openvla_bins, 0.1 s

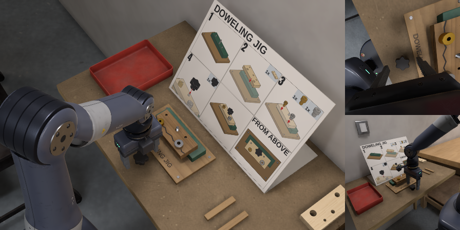R -82 104 1172, 0 57 82, 82 -47 33, 76. Base. Camera 1055, 0 -58 -82

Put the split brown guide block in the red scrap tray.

130 120 120 128 128 128 177 128 128 128
